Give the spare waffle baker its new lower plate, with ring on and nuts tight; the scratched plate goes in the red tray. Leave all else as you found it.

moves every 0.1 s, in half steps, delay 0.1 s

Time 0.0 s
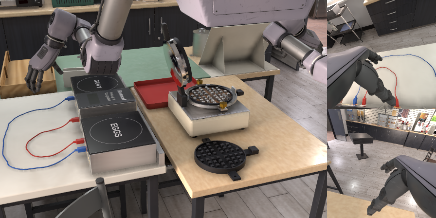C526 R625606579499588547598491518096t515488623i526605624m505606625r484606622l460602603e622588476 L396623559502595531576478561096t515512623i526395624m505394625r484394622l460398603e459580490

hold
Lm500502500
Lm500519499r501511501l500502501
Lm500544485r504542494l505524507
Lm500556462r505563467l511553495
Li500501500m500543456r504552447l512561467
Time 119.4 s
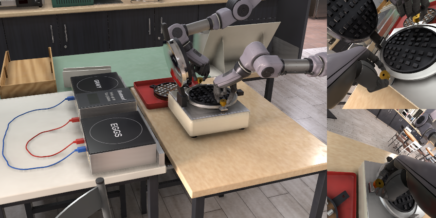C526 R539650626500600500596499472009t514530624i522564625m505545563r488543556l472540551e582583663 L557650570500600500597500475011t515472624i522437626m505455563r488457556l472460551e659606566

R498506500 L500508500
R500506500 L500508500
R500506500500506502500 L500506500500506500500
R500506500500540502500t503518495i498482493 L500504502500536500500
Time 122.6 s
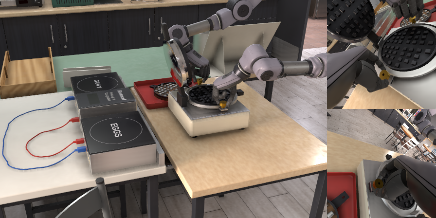C526 R539652626500600500591500459010t514529624i522563625m505544572r489540564l473538558e584585664 L557652570500600501593500463011t515472624i522437625m505456573r489460565l473463559e658606564

R498500502498620500500i498482493m500500497r500500497l500500498 L498498502500612500500t502480494i498519493m500500497r500500497l500500497
R498500502498622500500t506521493m500500497r500500497l500500498 L498498502502614502500m500500497r500500497
R498500502498622500500m500500497r500500497l500500498 L498498502502616500500t504481494m500500497l500500498
R500500502500622502500 L497498504500616500500m500500497r500500497l500500498
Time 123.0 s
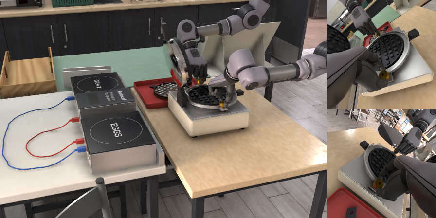C526 R539652627501600501532501405008t512530624i522563625m505544569r489540561l473538556e600597677 L557652571500600500540500409009t514471624i522437625m505457569r489460561l473463555e641601555

R500500502500618502500t507520493m500500497r500501497l500501498 L499500504500612500500t504482494i499517493m500500497l500499498
R500500502500618502500 L501500504500612500500t502483495i499516494m500500497r500499497l500499498
R502500502498612502500m500500497l500501498 L502500502498606500500t502484495m500500497l500499498
R500500502497574504500t507521493m500501498r500501499l500501498 L500498502498570498500t502483495r500499498
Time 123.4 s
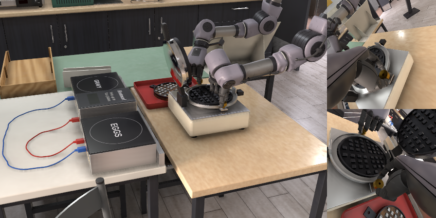C526 R539652627501600501449501414009t512530624i522563625m505544565r488541557l473538553e620604683 L557652571499600501462500408009t515471624i522438625m505457566r489460558l473462553e620590555

R500500500500530502500 Lm500499498r500499499l500499499
Lr500499499
Rt507521493m500501499r500501499l500501499 Lt502484496i499515495r500498499l500499499
Rt506516495i499486495m500500499 Lt501490497i499509497r500499499
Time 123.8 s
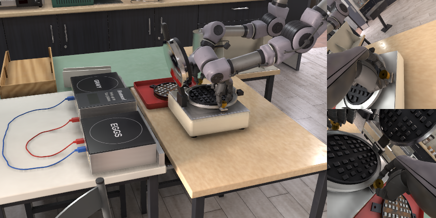C526 R539652628500600500424500435009t512530624i522563625m505545563r488542556l472539551e627606682 L557652571500600500435501424010t515471624i522437625m505456563r488458556l473461552e613585557

R498498500t502505499i500495499m500499500 Lt501497499i500503499r500501500
R498496500500492500500t500499500i500501500m500499501r500499501l500499501 L498498500500492500500t500501500i500500499l500501501
R498498498500452500500m500500501 L498498500500454500500i500499500r500501501
R498500498500408500500i500501500 L498500498500414500500
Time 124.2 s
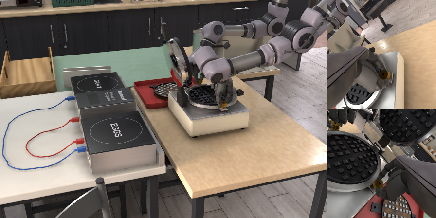C526 R539652627500600500425500433011t512528624i522563625m505544563r488542556l472540551e626606682 L557652571500600500437500422012t515473624i522436625m505456563r488458556l472461551e613585557

R496500497500386500500t500500499 L499502496500394500500t500501500
R496498497500380500500t500499500i500501500 L499502494500388500500t501502500i500499500
R501498496500378500500t500499500 L501500496500386500500
R503500496500382500500 L501500496500388502500
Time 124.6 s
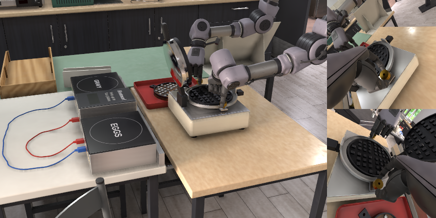C526 R538652627500600501489501401013t512527624i522565625m505545564r488542557l473539552e610601681 L556652571501600500501500400014t515474624i522435625m505456563r488458557l473462552e630596554

R503500496500380500500t500499500i500501500m500500501r500500501l500500501 L503502496500386502500i500499500m500501501
R502500498500380498500t503501501i500500501m500499511r500499509l500499508 L503502496500388502500t500498500i500501500m500501511r500502510l500501508
R502498498500380498500t503504500i500501500 L502500498500390502500t500495500i500504500
R502496498502388498500t503508499i500494499m500499507r500499506l500499505 L502500498500396502500r500501508
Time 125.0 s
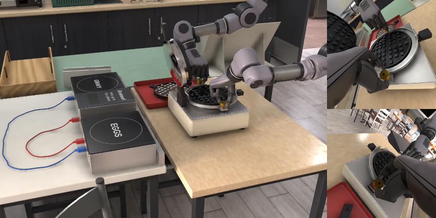C526 R539652626499600499568500426015t513526624i522567625m505544566r488541559l473539554e591591671 L556652570501600500573499432015t515475624i522433625m505457565r488459558l473462553e650604558

R504496499502426498500t501501500i500498500m500500502r500500503l500500502 L502500498500430502500t500497500i500502500
R504500501502480498500t500502500i500497500r500500501 L502500498500480502500t501490497i499509497m500500499r500499498l500500499
R500502502502542498500t500510497i499490497m500500498r500500499l500500499 L500502502500540500500t503483495i499517494m500500497r500500497l500500497
R498502502502592500500t502520494i499483494m500500497r500500497l500500497 L498502502500586500500t503480493i498519492
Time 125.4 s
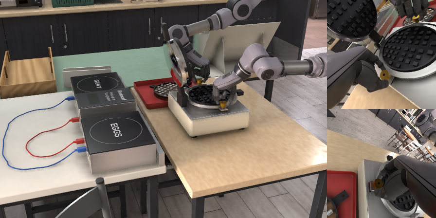C526 R539652626500600499595500469012t515527624i522566626m505543574r489540566l473538559e582583663 L557652570500600500596500473012t514473625i522435626m505457574r489460566l473463560e659606565

R497502504500616500500t503522493i498481493m500500497 L498500502500608500500t503479494i498520492m500500497r500500497l500500497
R499500504498620500500i499481493m500500497r500500497l500500498 L499500504500612500500m500500497r500500497l500500498
R499500504498620500500t506521493m500500497r500500497l500500498 L498500502500614500500m500500497l500500498
R501500504498620500500m500500497l500500498 L500500502500614500500m500500497r500500497l500500498
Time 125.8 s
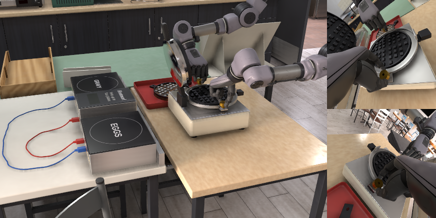C526 R538652626500600501550501414008t512531624i522563625m505543570r489540563l473538556e595594674 L556652570500600500557500418009t514471624i522437625m505457570r489460562l473463556e646603557

R501500504498620500500m500500497r500500497l500500498 L500500502500612500500
R502500502498622500500 L500500502500614500500t504480494m500500497r500499497l500499498
R504502501500620500500t508520494m500500497r500501497l500501498 L502500502500614498500
R504500501500614502500t506515496i499486495 L502500502498608498500t503486496i499514495
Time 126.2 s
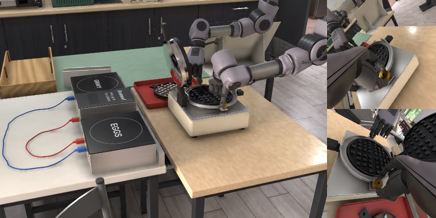C526 R538652627501600501458501409008t511531624i522563625m505543567r489540559l473538554e620604683 L556652571499600501471500404009t514470624i522437625m505457566r488459558l473462553e620590555

R502498498498572502500t502505499i500495499m500500501r500500501l500499500 L502500502498568498500t500495499i499505499m500500501r500500501l500501500
R503498496498522502500t499500500i500501500l500499501 L502498500498520500500t499500500i500499500m500500502r500501501l500501501
R501500496500458502500i500501500 L500500498500460500500t499500500
R501500496500410500500t501501499i500502500 L499502496500414500500t499500500
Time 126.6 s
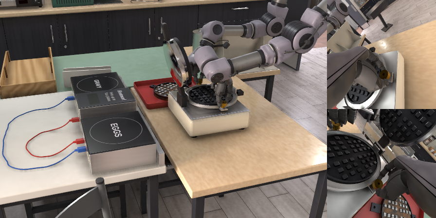C526 R539652628501600500426500433010t511529624i522564625m505543566r488541559l473538554e626606682 L556652572500600500437500422011t515472624i522436625m505457566r488459558l473462553e614586557

R499500496500386500500t501501499 L499500496500392498500t500500499i500499500
R497500495500382500500t501499500i500502500 L499500496500388498500t501502500i500499500
R497498495498380500500t500499500 L499500496500386500500i500499500
R499498496498380500500i500501500 L501500496500386500500
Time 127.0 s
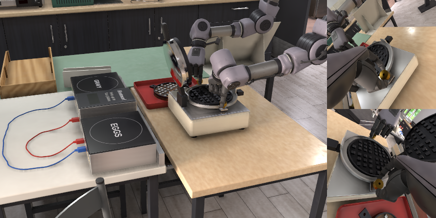C526 R539652627500600501489501401012t511528624i522566625m505543567r489541560l473538554e611602681 L556652571500600500500500400013t513473624i522434625m505457567r489460559l473463554e630596554

R503498496500378500500i500499500 L503502496500384500500t500502500m500500501r500500502l500500501
R505500497502380498500t504501500i500499500m500500507r500499507l500500506 L502500498500386502500t501498500i500501500m500500507r500500508l500500506
R503498496502380498500t504503500i500496500 L502500498500386502500t501495500i500504500m500500507r500500507
R502498498502388498500t503501500i500498500r500500505 L502498498500394502500t501497500i500502500l500500504
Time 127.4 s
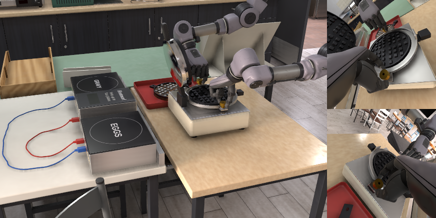C526 R539652626499600499568500426013t512527624i522566625m505543568r489540561l473537555e591591671 L556652570501600500572499431015t514475624i522433625m505457569r489460561l473463555e650604558

R502498498502428498500t501505499i499495499l500500501 L502500498500430502500t501491498i499508498m500499500r500499500l500499500
R502498500502480498500t501512497i499487496m500500497r500500497l500500498 L500500500500480502500t502484495i499516494m500500497r500500497l500500497
R500500502502542500500t502520494i498480493r500500497 L498500502500540502500t502479493i498520492
R498500502502592500500i499482493r500500497l500500497 L498500502500586500500m500500497r500500497l500500498
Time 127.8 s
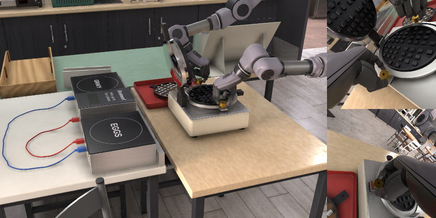C526 R539652626500600499595500469010t515529624i522564625m505543573r489540565l473538559e582583663 L557652570500600501596500473010t514471624i522436625m505456572r489460565l473462558e659606565

R497500504500616500500t503520494i498481493m500500497r500500497 L496500501500608500500t503480494i498519493m500500497r500500497l500500498
R495500503500622500500t505520494m500500497r500500497l500500498 L496498501500614500500t504480494m500500497l500500498
R497500504500620500500m500500497l500500498 L497498504502612500500m500500497r500500497l500500498
R498500502498620500500m500500497r500501497l500500498 L497500504502612500500m500500497r500499497l500500498
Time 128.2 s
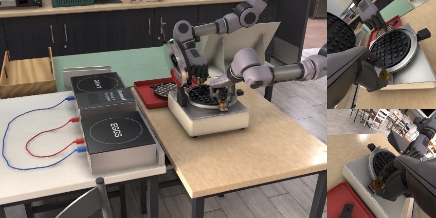C526 R539652626500600501550501413008t512530624i522563625m505543569r489540561l473538556e595594674 L557652570500600500557499418009t513470624i522436625m505456569r489460561l473462555e646603556

R500500502498620502500 L499500504500612500500
R500502502498620502500m500500497r500501497l500501498 L501500504500614500500m500500497r500499498l500499498
R502502502500622502500 L501500504500616500500
R502502502498614502500 L502500502500608498500
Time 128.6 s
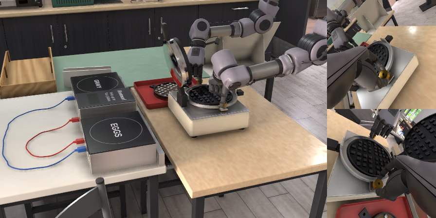C526 R538652627501600501468501405008t513530624i522563625m505543566r488541558l473538554e615603683 L556652571499600500481500402009t514470624i522436625m505456565r488459558l473462553e625593554

R500500500498574502500t506519494i498484494m500501498r500501499l500501498 L502500502498568498500t504480493m500499498r500499499l500499499
L502500502498528498500
Rt507518494r500501499
Rm500501499r500501499l500501499 Lr500499499l500499499
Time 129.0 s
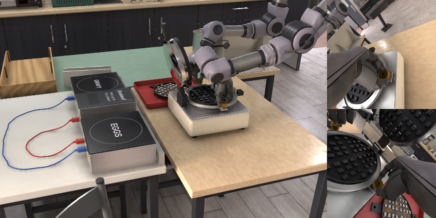C526 R539652628500600500424500435009t513530624i522563625m505544563r488542556l472539552e626606682 L557652571500600501436500424009t514470624i522436625m505455563r488458557l472461552e613585557

R500500498t505514496i499488496 Lt503484495i499514495
Rt501505499i500496499 L500500500t501495499i500505499
R502500498500492500500t499500500i500501500m500499501r500499501l500499501 L500500498500492500500t500501500i500499500r500501501l500501501
R502502498500452500500t499500500 L498500498500454500500
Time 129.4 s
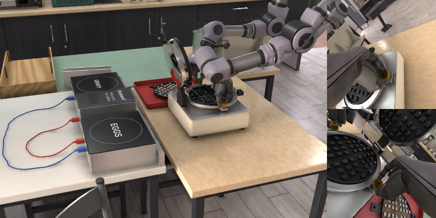C526 R539652628500600500424500435010t513529624i522563625m505545562r488543556l472540551e627606682 L557652571500600500435500424010t514471624i522436625m505455562r488457556l472460551e613585557

R500502498502410500500t500499500i500501500 L499500496500414500500t500501500
R496500497500386500500 L499500496500392500500i500500499
R499500496500380500500t500498500i500501500 L499500496500388500500t500502500i500499500
R499500496498380500500i500501500 L499500496500388500500i500499500
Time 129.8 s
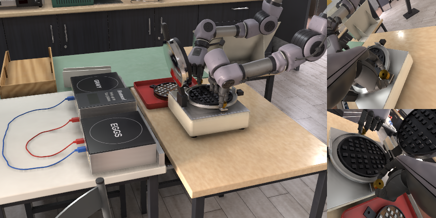C526 R539652627500600501468501405013t513527624i522566625m505544563r488542557l473539552e616603683 L556652571500600500481500402013t514473624i522434625m505455562r488458557l473461552e625593554

R501498496498378500500 L499500496500386500500t500501500
R501498496500378500500t501498500m500500504r500499503l500499503 L501500496500384502500t501501500m500501504r500501503l500501503
R503498496502380500500t503502500i500499500m500499511r500498510l500499508 L501500496500386502500t501498500m500501512r500502509l500501508
R503498496502378498500i500498500 L505500497500386502500t501496500i500504500l500501507
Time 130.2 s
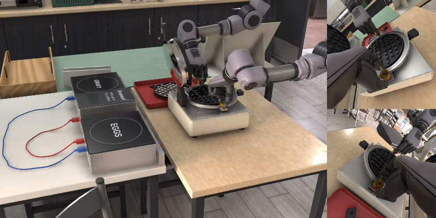C526 R539652627499600499550500413015t513526624i522567625m505544564r488541557l473539552e596595675 L556652570501600500557499418015t514474624i522433625m505456563r488458557l473461553e645602556

R502498498502386498500t502507499i500495499m500500506r500500505l500500504 L502498498500394502500
R502498500502428498500t501513497i499488497m500501498r500501499l500500499 L500498500500432502500r500500502
R502498500502480498500t502520494i499481493m500500497r500500497 L500500500500482502500t501496499i500503499
R500500500502542498500t502520494i499481493m500500497r500500497l500500497 L498500500500542502500t502488497i499510497m500500497r500500498l500500498
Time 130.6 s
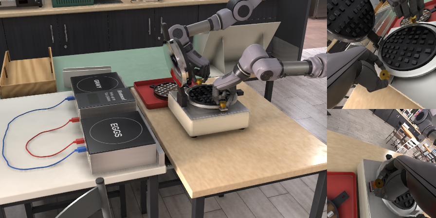C526 R539652626499600499595500469011t515528624i522565625m505543573r489540565l473538559e583584663 L557652570501600501596499473012t514472624i522435626m505456574r489460566l473462559e659606565

R498500500500590500500t503522493i498481493m500500497r500500497 L498500502500586500500r500500497
R498500502500616500500m500500497r500500497l500500498 L496500501500608500500t502490497i499508497m500500497l500500497
R498500502500620500500t505521493m500500497r500500497l500500498 L498500502500614500500t501488497i499510497m500500497r500500497
R498500502498620500500t506521493m500500497r500501497l500500498 L498498502502614500500t502486496i499512496m500500497r500500497l500500498
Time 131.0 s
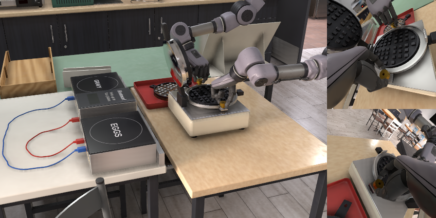C526 R539652626500600500568500426009t512530624i522563625m505544569r489540561l473538556e591591671 L556652570501600500573499431010t515471624i522436625m505456571r489460563l473462557e650604558

R498500502498622502500 L499498504502616500500t502485495i499515495m500500497l500500498
R498498502500618502500t507519494i499483493m500500497r500501497l500501498 L499498504500612500500t502483495i498517494m500500497r500500497l500500498
R499498504500620502500 L499498504500614500500t503481494i499519493m500500497l500500498
R499500504500620502500t507518495i499484494m500501498r500501498l500501498 L502498502500612500500m500500497r500499497l500499498
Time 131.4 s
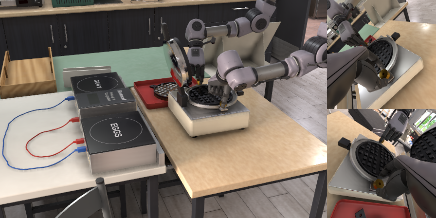C526 R539652627501600501489501401009t512530624i522563625m505544566r488541558l473538554e610601681 L556652571499600500500500400009t514469624i522436625m505456568r489460560l473462555e630596554

R500498502500614502500t505514496i499488496 L502498502500606498500t503485495i499515495
R500498502500572502500t501505499i499496499m500500501r500500501l500499500 L502498502498568498500t501495499i500505499m500500501r500500501l500500501
R500498500500518502500t499500500i500499500l500499501 L502498500498518498500t500501500i500499500m500500502
R498500498500456502500t499499500i500501500 L500498498498460500500
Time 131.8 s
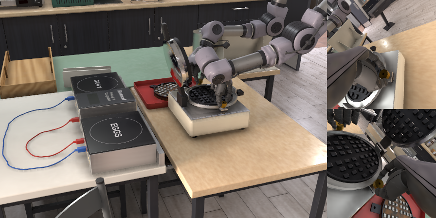C526 R539652628501600500426500433010t513529624i522564625m505544564r488542556l473539552e626606682 L556652571500600501437500422009t514470624i522435625m505456565r488459557l473461553e614585556

R498500498502410500500 L499500496500414500500i500499500
R498500498500388500500t500500499i500501500 L498500498500392500500t501500500i500499500
R499500496500380500500t500499500i500501500 L499500496500386500500t501501500i500499500
R498500498500378500500 L499500496500384500500
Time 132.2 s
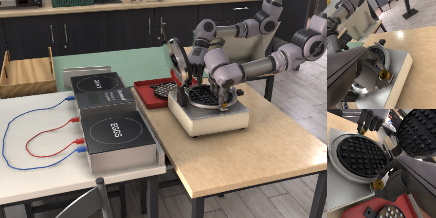C526 R539652627500600501467501406013t512527624i522566625m505544565r488542557l473538553e616603683 L556652571500600500480500402012t513472624i522433625m505456567r489460559l473462555e624593554

R501500496500378500500t501498500m500500501r500499501l500500501 L501500496502386500500
R501500496500380500500i500501500m500500504r500499503l500500503 L501500496502388502500t500501500m500500501r500500501l500500501
R503498496500380498500t503502500i500499500m500500509r500499509l500500506 L502500498500386502500t501499500i500499500m500500507r500500507l500501505
R505498497500380498500t502501500i500499500 L502500498500386502500t501497500i500502500
